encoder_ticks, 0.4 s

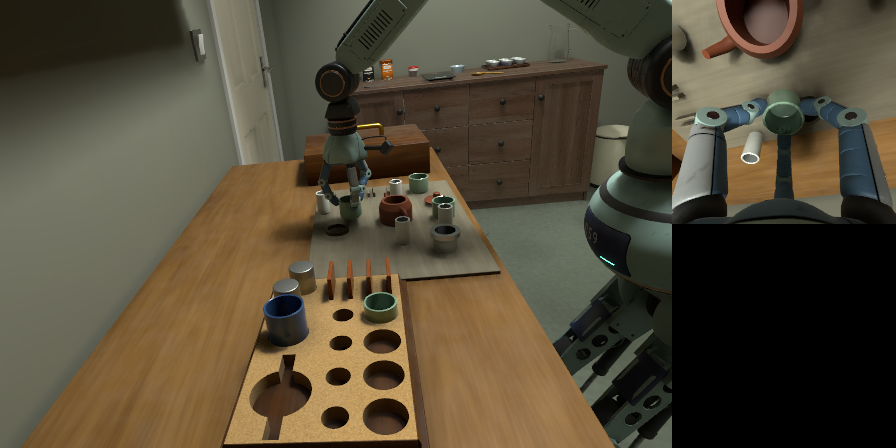R joints 16 38 88 3 46 -62, 520 -156 65, 1 0 -100, 72 69 0, 42, tips 0 -30 146, 25 14 146, -25 14 146. Torso joints 255. Base. Camera 520 782 437, 3 -91 -41, -99 1 -11
2231,2478,3048,2087,2567,1343,42,0,-30,146,25,14,146,-25,14,146,255,0,0,2048

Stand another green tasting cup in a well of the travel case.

2145,2406,3095,2068,2588,1442,27,0,-21,144,14,8,142,-14,8,142,255,0,0,2048
